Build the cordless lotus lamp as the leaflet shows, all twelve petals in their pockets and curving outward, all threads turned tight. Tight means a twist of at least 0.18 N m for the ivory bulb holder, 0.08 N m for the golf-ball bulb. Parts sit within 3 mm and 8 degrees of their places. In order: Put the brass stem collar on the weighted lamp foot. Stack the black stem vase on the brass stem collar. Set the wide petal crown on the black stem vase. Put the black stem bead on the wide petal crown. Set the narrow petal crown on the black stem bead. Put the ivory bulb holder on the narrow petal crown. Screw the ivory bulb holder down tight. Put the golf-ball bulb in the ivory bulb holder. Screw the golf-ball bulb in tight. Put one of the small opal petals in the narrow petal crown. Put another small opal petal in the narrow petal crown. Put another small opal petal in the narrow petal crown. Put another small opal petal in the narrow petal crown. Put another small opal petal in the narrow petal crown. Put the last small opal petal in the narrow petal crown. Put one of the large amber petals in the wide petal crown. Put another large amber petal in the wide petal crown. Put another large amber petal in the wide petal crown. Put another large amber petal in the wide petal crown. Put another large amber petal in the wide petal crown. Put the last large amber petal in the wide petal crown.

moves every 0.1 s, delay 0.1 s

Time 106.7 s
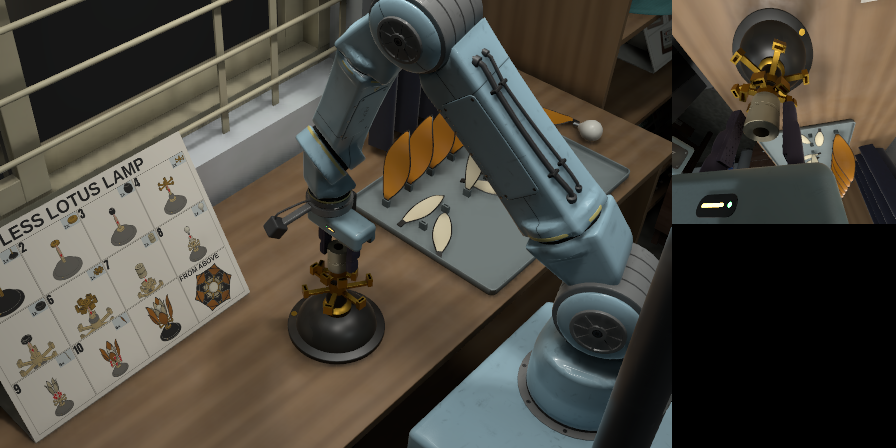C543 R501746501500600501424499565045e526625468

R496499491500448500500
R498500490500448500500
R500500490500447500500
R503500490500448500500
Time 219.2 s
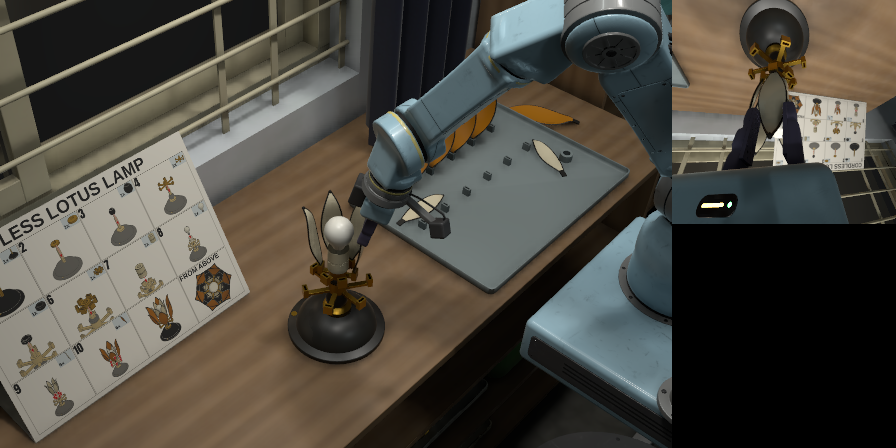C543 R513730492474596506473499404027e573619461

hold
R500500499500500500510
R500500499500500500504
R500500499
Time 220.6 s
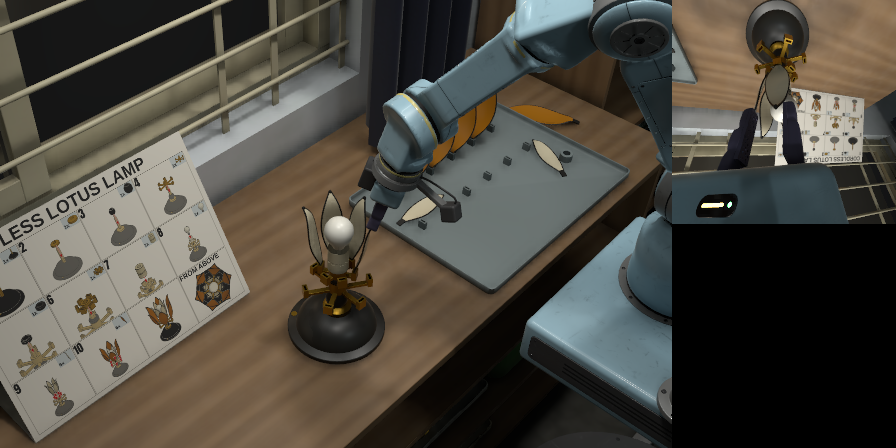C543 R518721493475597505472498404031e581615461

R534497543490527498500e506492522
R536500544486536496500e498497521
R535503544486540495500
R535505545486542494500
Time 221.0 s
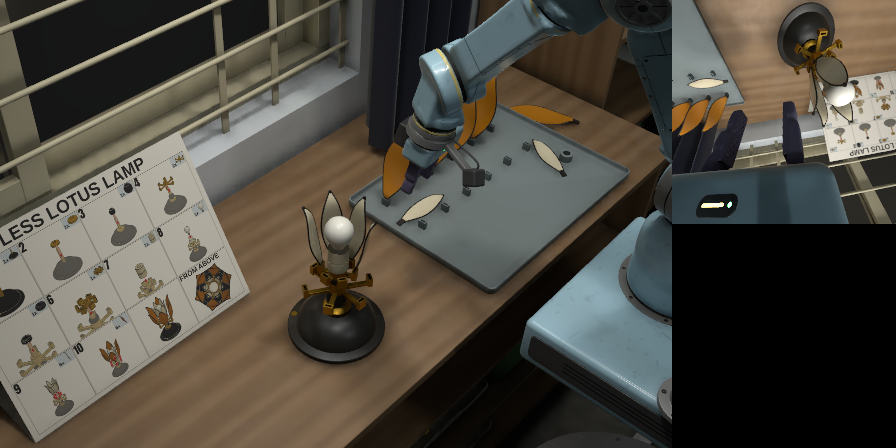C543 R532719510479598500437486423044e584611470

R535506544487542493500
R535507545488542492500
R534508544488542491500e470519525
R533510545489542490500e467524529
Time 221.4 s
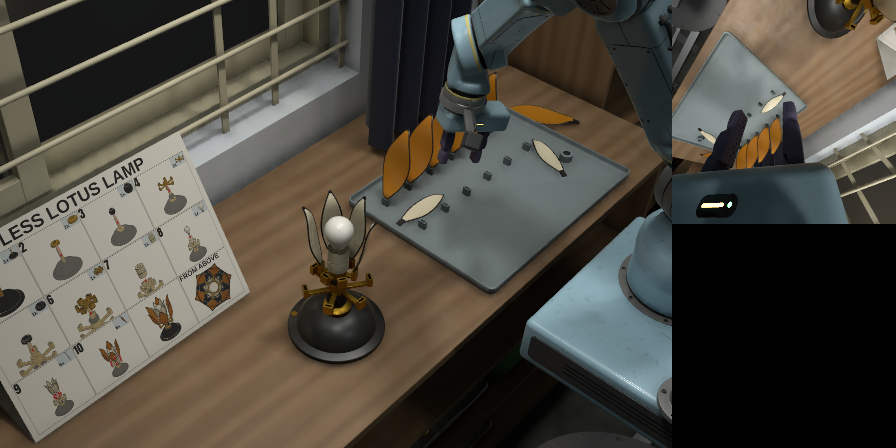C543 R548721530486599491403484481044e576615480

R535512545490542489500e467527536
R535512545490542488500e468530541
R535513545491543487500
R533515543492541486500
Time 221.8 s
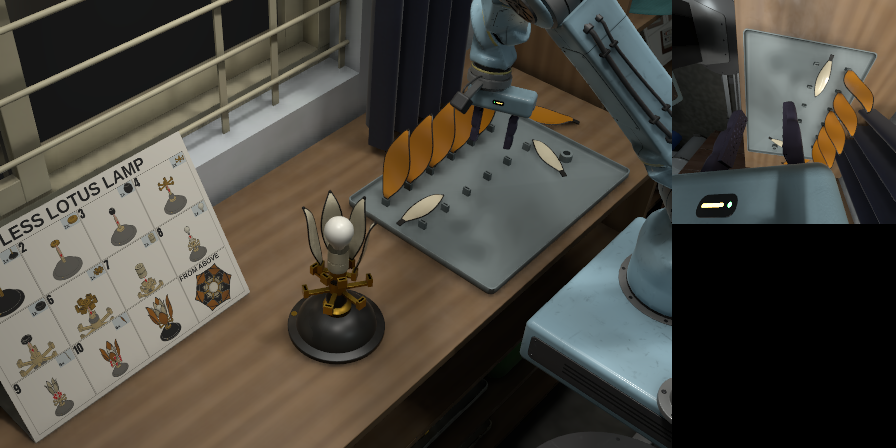C543 R563726550493598482411502546044e561626495

R534517544493542485500
R533518543494541485500
R534519542495541483500e487549550
R533519541496540482500e492552549
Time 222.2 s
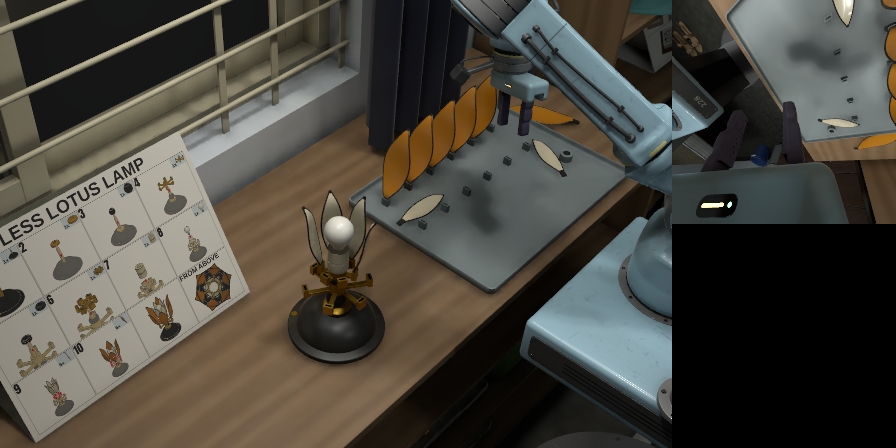C543 R578733570500596473460525588044e552644517

R532522542496541481500e498555550
R532524542497540481500e505555549
R532526541498540480500e510557547
R531526540499539479500
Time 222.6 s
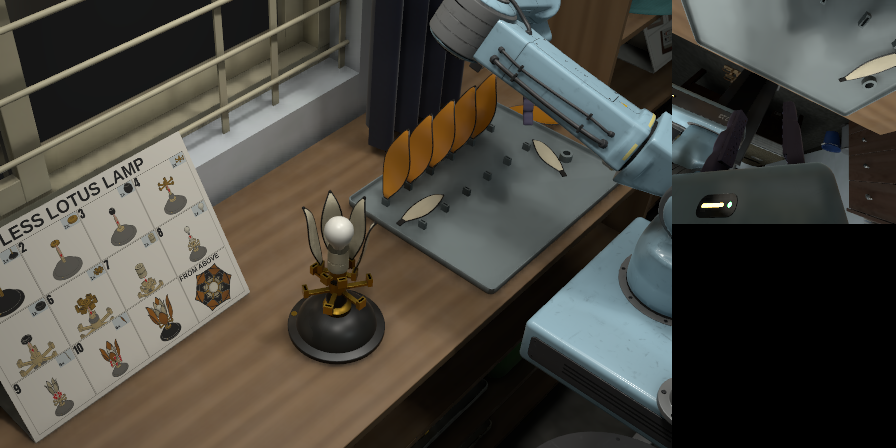C543 R592742588508593464527533590044e551668539

R531529539500538478500
R530532538501537477500
R527532535501530481500
R525534532502524485500
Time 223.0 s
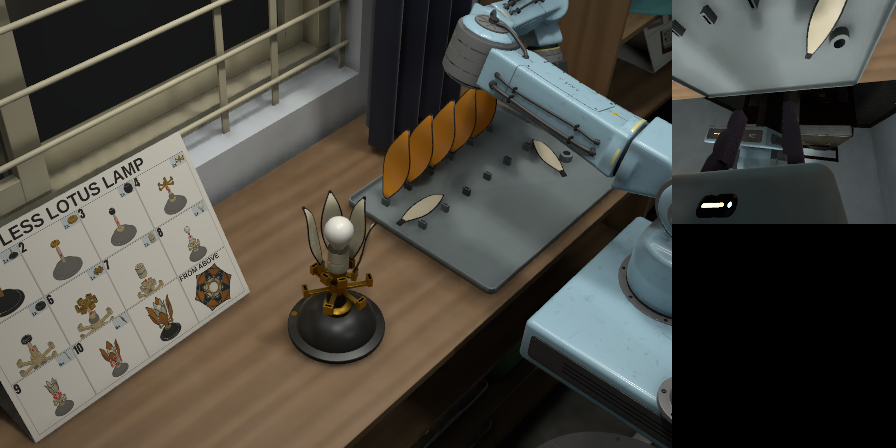C543 R605755606515588456581515557044e560693557

R519532524502514491500
R511527516501506496500
R505520509
R501514503
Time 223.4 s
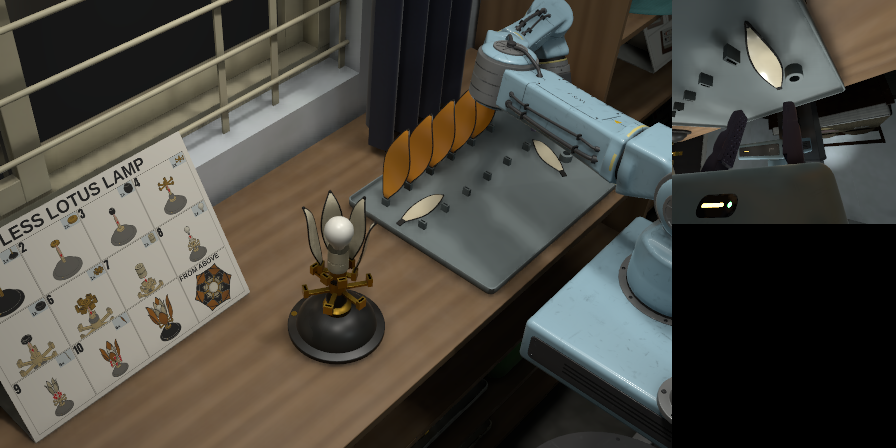C543 R614769617517586452594500535044e573709568

R499507500
hold
hold
hold
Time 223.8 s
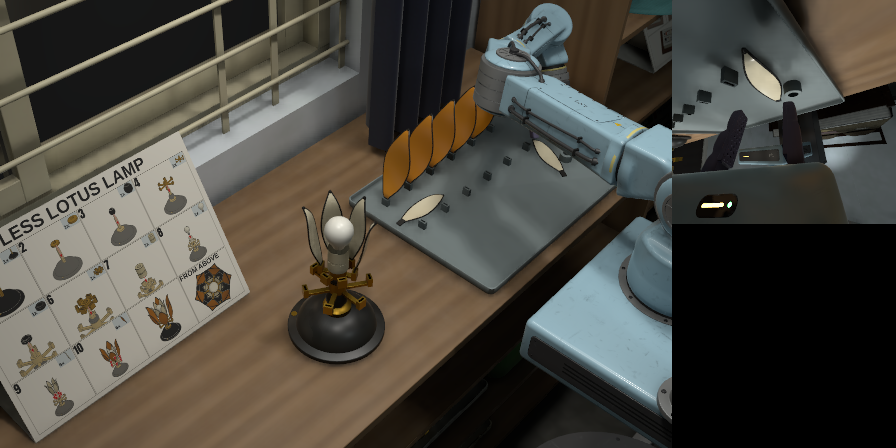C543 R614773617517586453594500535044e574711568

hold
R500503499e498506497
R500508497
R501514496501499500500
R502518495
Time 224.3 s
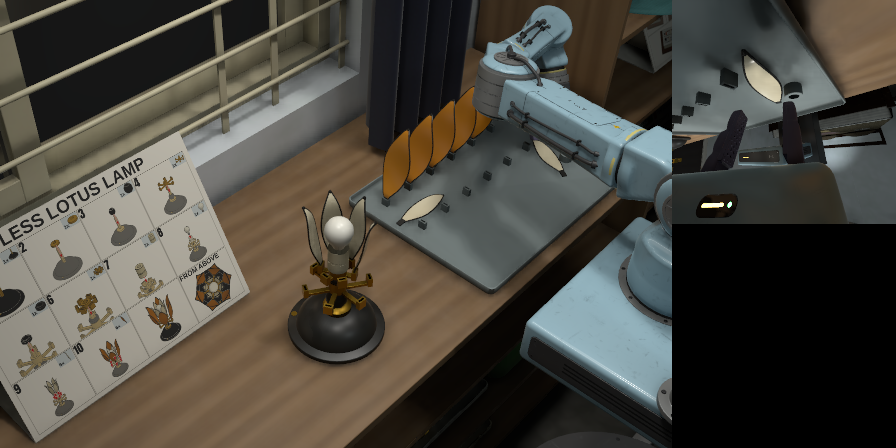C543 R614774617517587453594500535044e573714567

R501518495
R501514496
R501509497
R501505498
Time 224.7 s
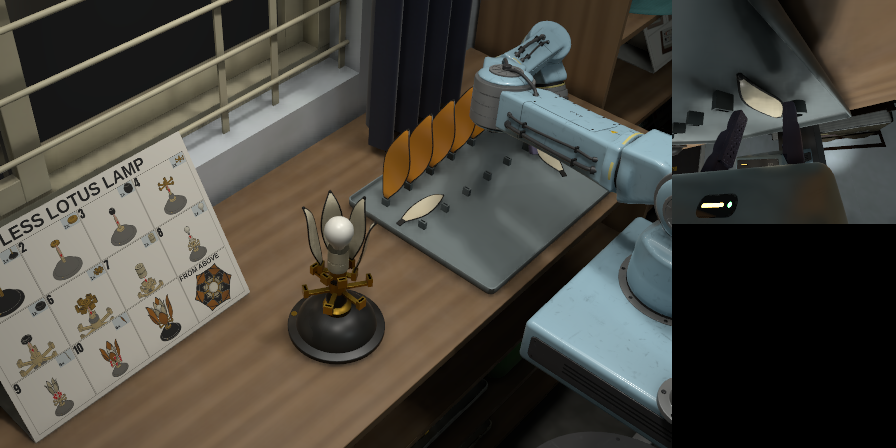C543 R615782615518587454593500536044e572719566

hold
R500501500
R500501500500500500494
hold
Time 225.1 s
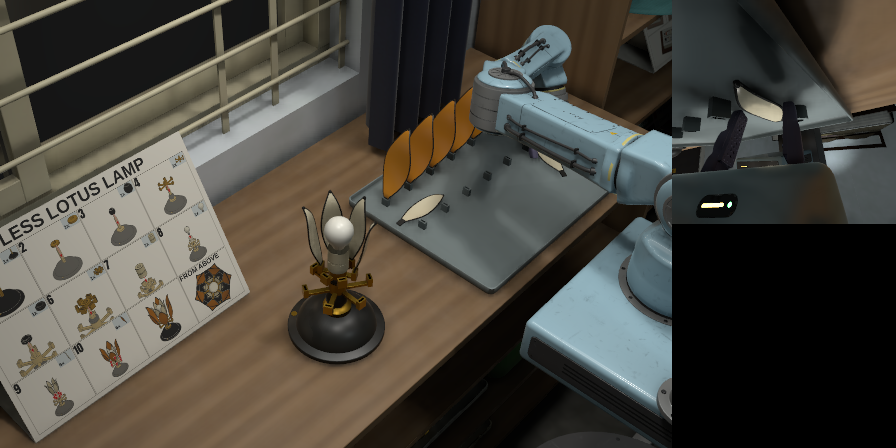C543 R615783614518587454593500536044e572720566

R499501500
hold
R499501500500500500462
hold
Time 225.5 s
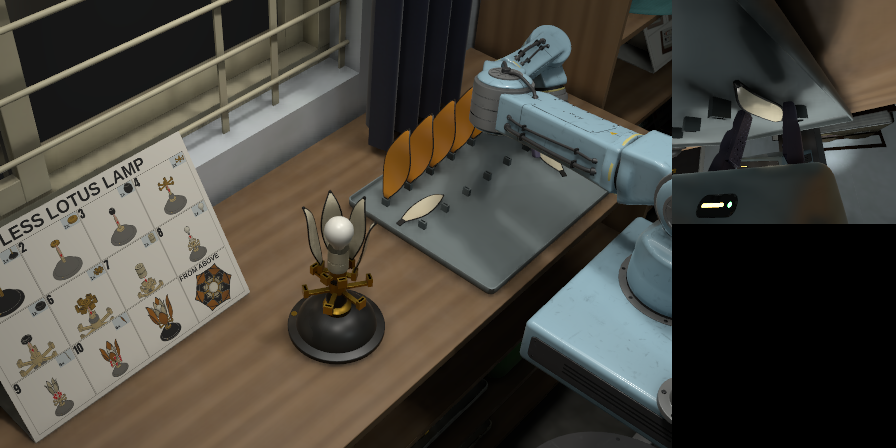C543 R615783614518587454593500536038e572720566

hold
R499501500
hold
hold
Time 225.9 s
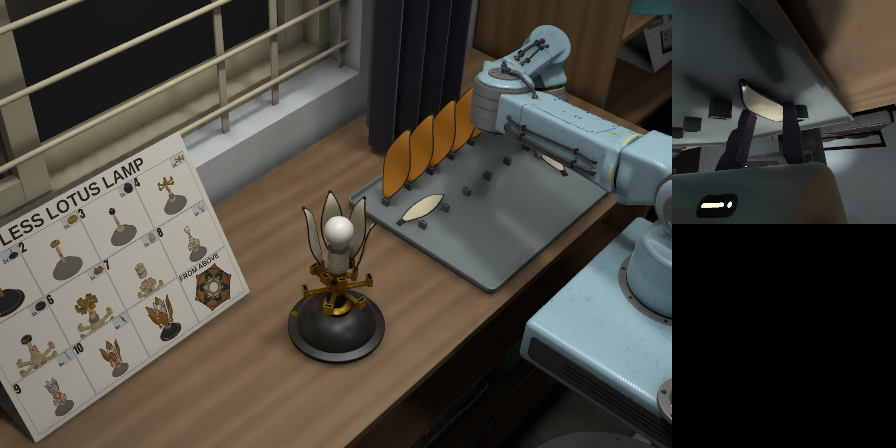C543 R615783614518587454593500536032e572720566

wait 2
R499494499
R499486497500499501500
R497479487499496504500
R493477474498493508500
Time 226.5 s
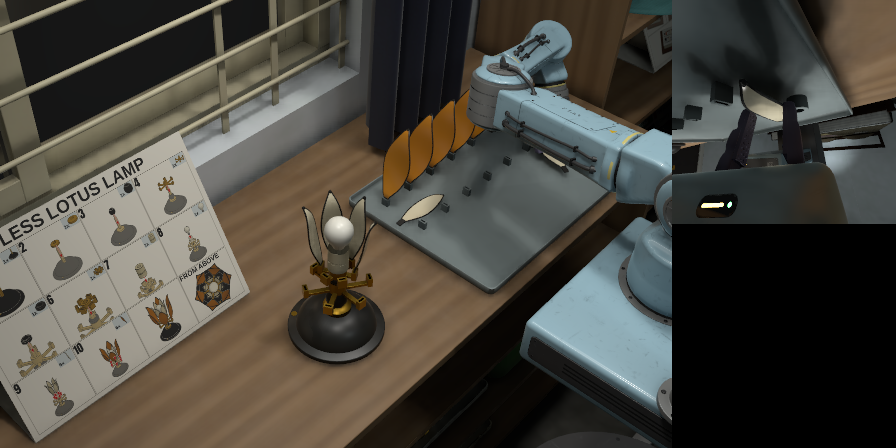C543 R615779613517587454593501537032e571717565

R484477461496485517500
R477479452494477526500
R469481449494473531500e480448481
R463482452496472532500
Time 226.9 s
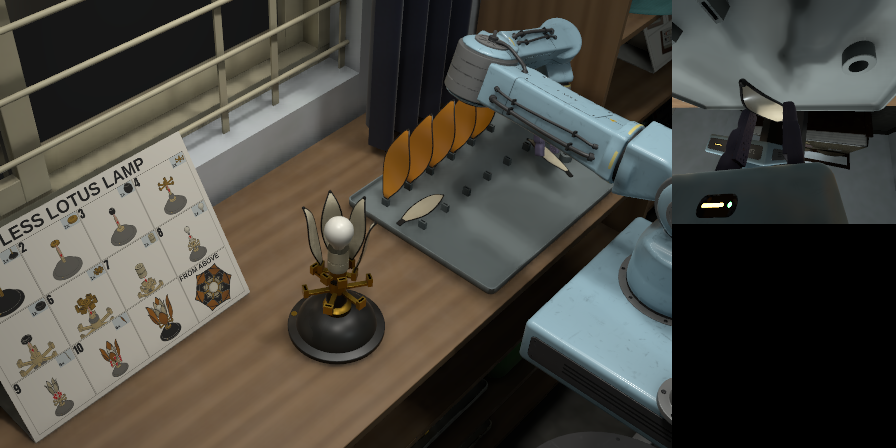C543 R607769595503588452575530559032e561700558

R458483455498472534500
R455484459500473534500
R449484463503472535500
R447486468506473534500e501459482
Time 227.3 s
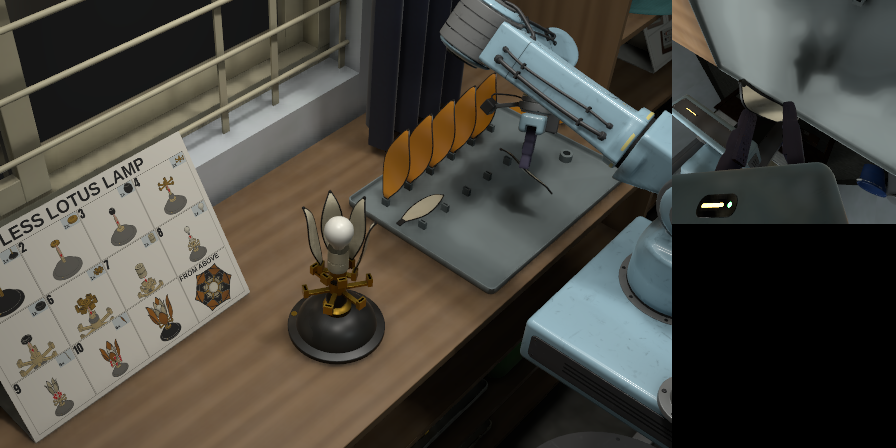C543 R588762575481583448521555581032e556676550

R445487473508475534500e502465483
R442487476510475535500e505469486
R440489481512476535500
R439491486513478534500
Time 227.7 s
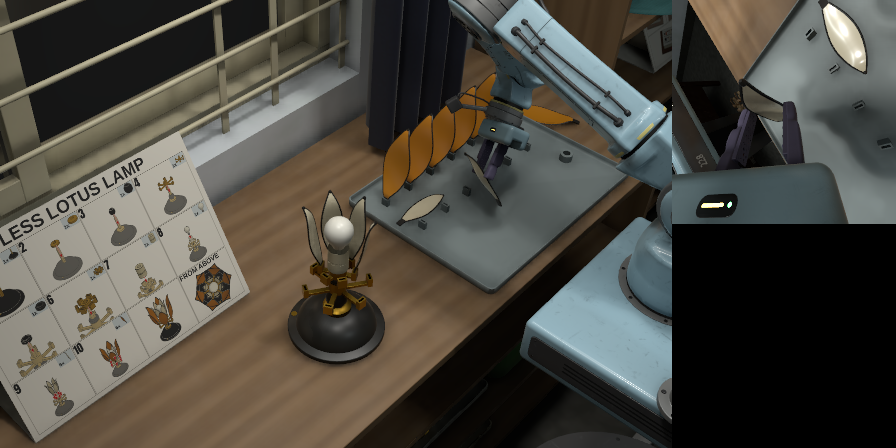C543 R564757564460575447461539584032e557660542

R443494491513482529500
R449498494512486524500
R463505498508492515500
R475511500504496507500
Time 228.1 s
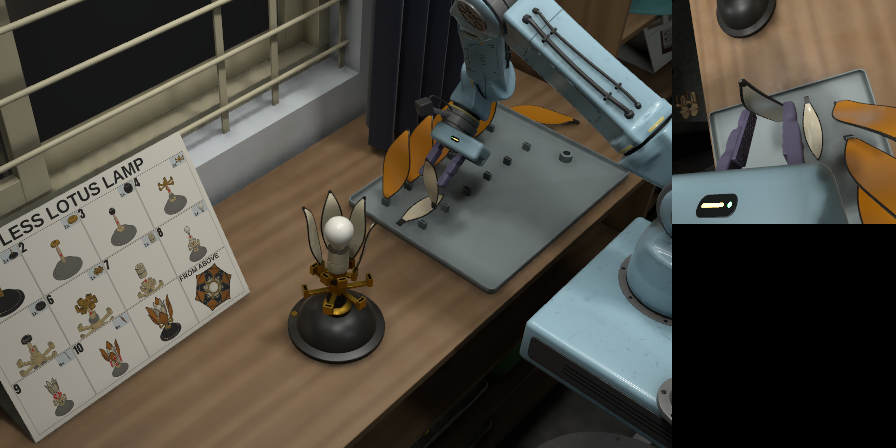C543 R541755560446566448432503574032e558655540

R488512500
R496511500
R500507501
hold
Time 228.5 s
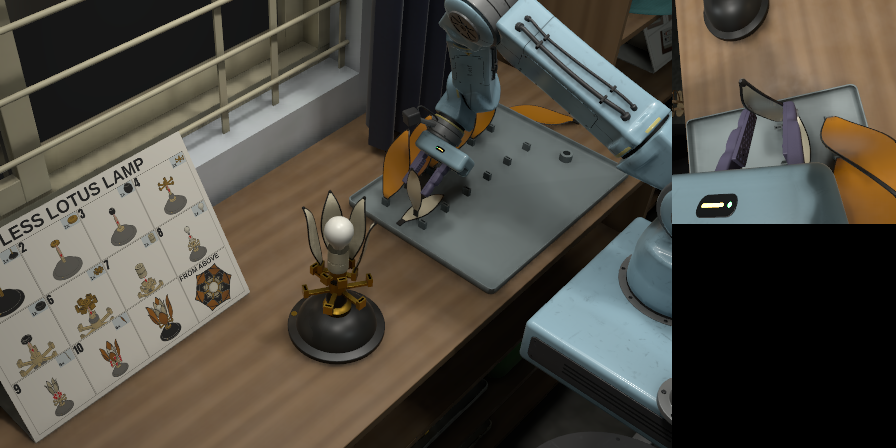C543 R536760560445565448431499572032e556660540

hold
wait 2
R503501500
R507501499499499501500
R509501499498499501500e503503506
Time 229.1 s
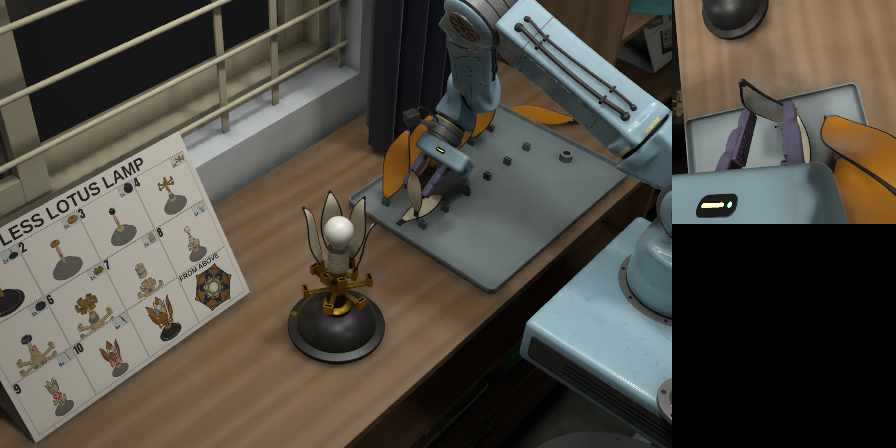C543 R536761560445565448431499572032e556660541

R509502500498499500500
R505503500
R502504500
R500505500
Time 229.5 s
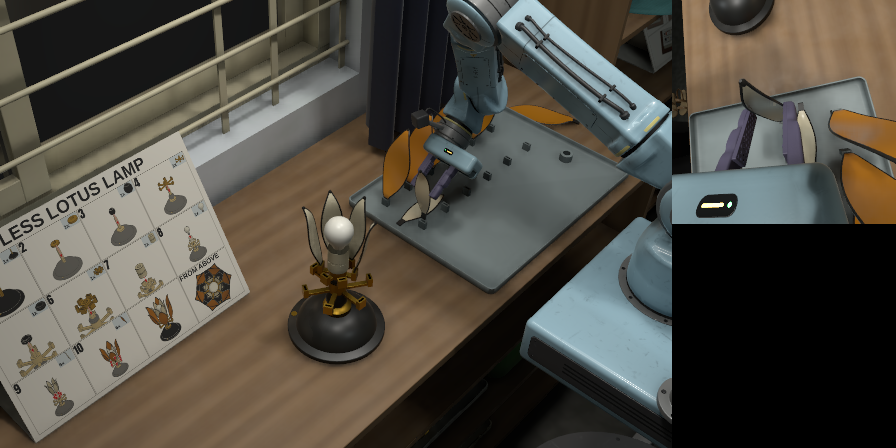C543 R540762560445563446430500571032e557662543

R500505500
R500503500
hold
hold
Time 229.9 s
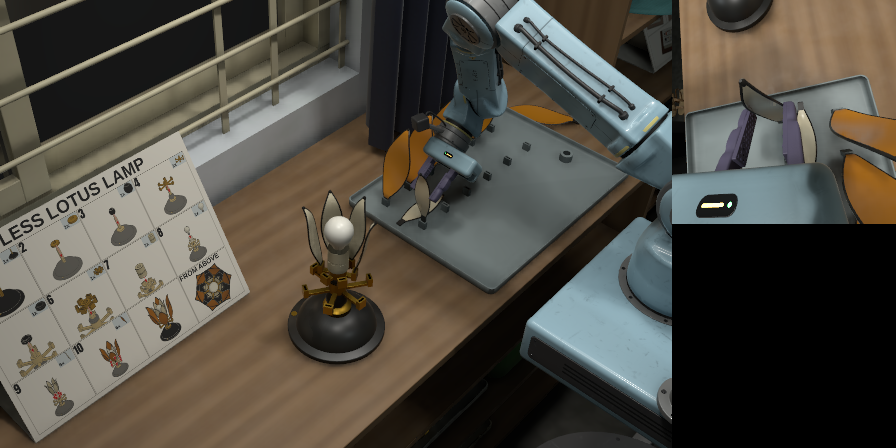C543 R540763560445563446430500571032e557663544

R500505499
R500508500499500500510
hold
R499501501
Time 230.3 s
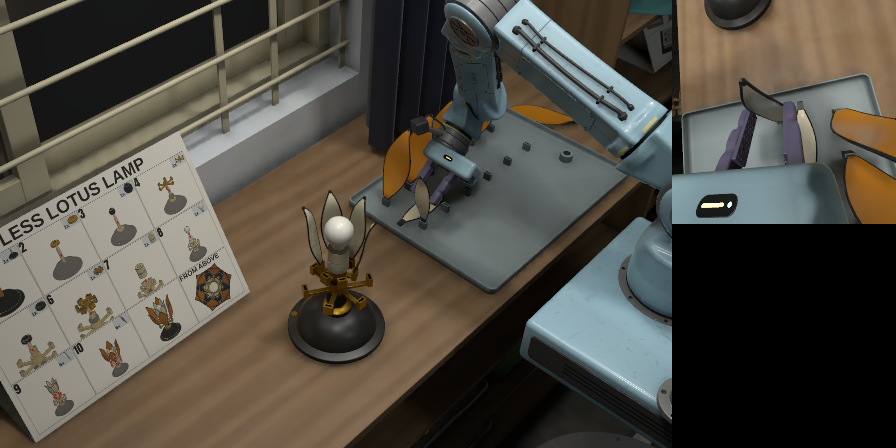C543 R540765560445563445430500571033e556665544

R498500501
R498500502501500499500
R499499501503500497500
R499498499507500494500
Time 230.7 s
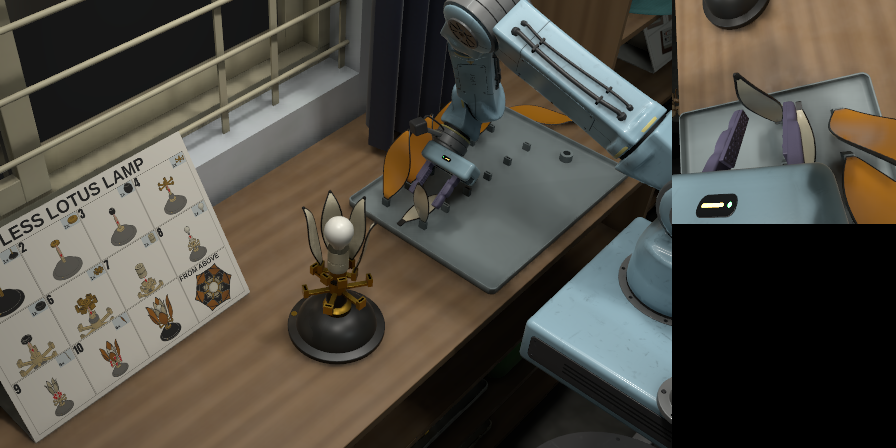C543 R539766560445563446430500571043e556665544

R498498498512500488500
R498497498516500484500
R498496498519499481500e471492441
R498495498521499480500e470498434
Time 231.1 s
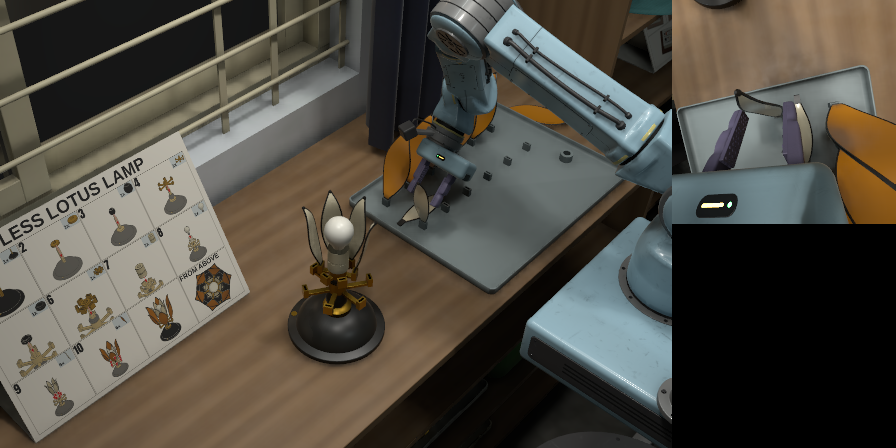C543 R539765560457580458430500571043e549661531

R497496497520499480500
R498497498519500480495
R499498499520500480500
R500498498521499480500
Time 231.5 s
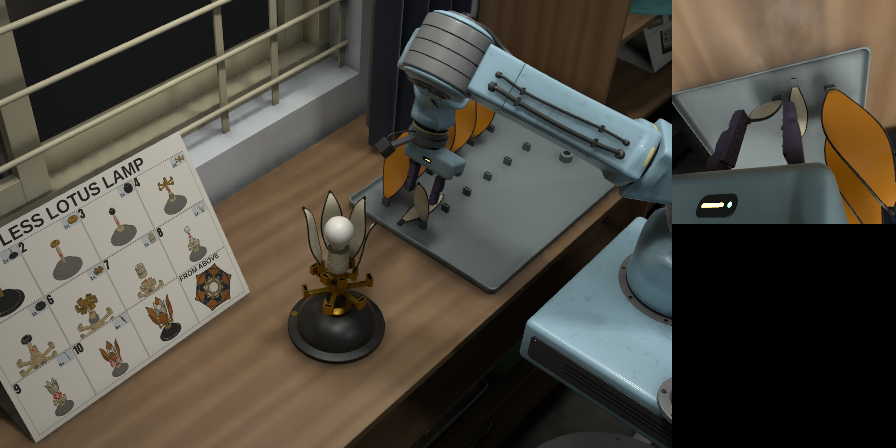C543 R538762559484597484429500570039e538662503

R501499499520499480500
R501500500518499481500e488539447
R501500500514500486500
R500500499510500491495
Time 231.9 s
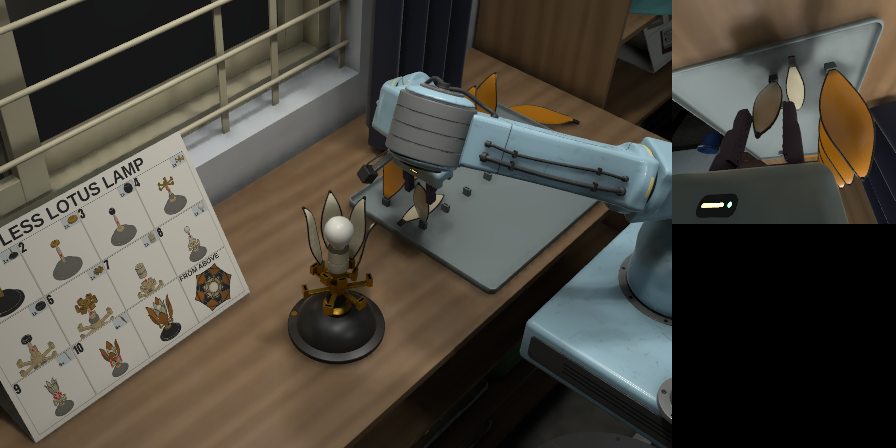C543 R538762558513598513428500569038e532674479

R501500500505500495500
R501501499501500498464
R502500499
R502500499
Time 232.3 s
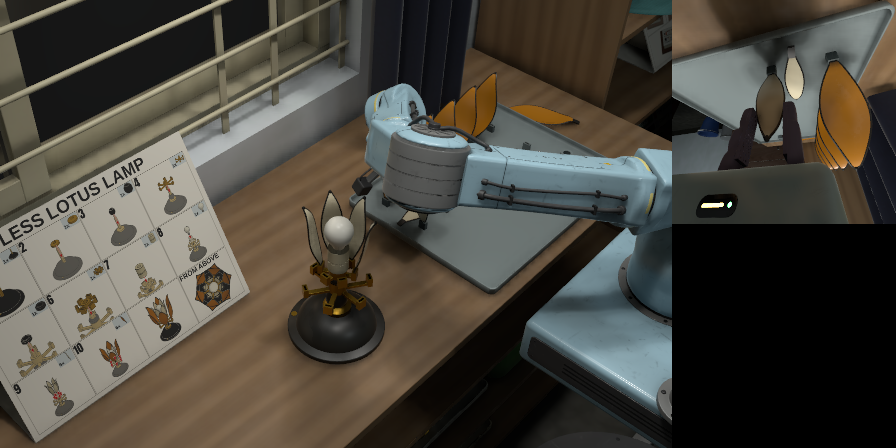C543 R538762558521595522428500569029e531681472

hold
R501500499
hold
hold
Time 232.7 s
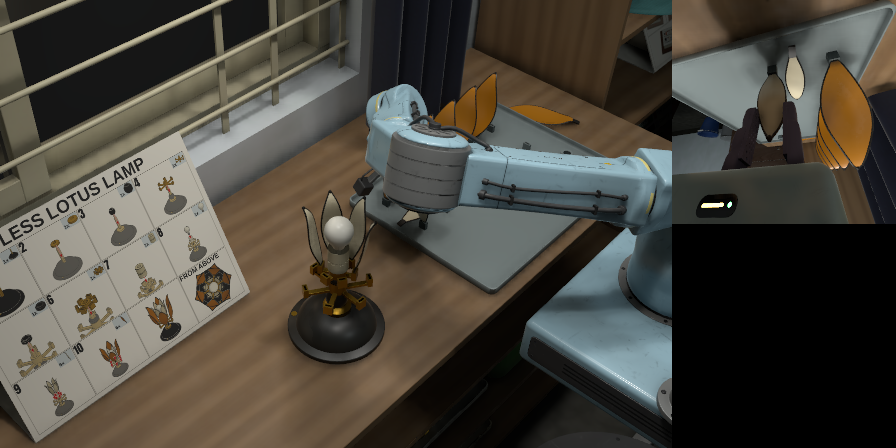C543 R538762558521595522428500569028e531680471

R500496500
R500491500
R500484500
R500478498500499500500
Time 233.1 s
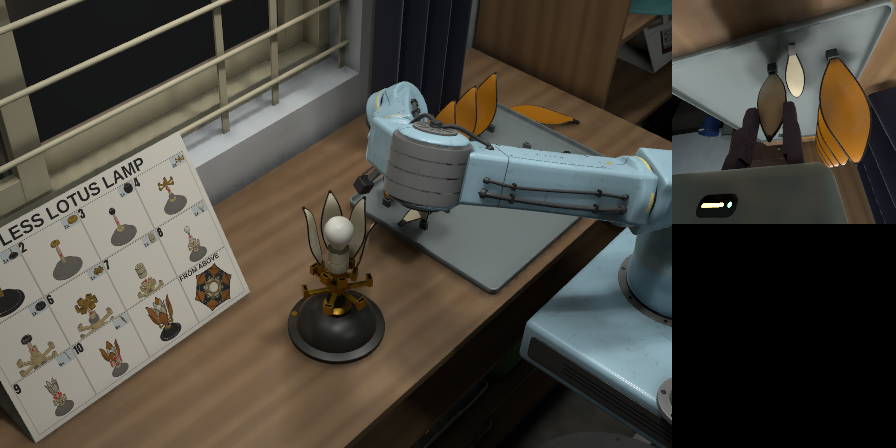C543 R538760558521595522428500569028e531679471

R502474488500497500500
R504471475499495501500
R504471462498490501500
R503472453497484501500e525464456
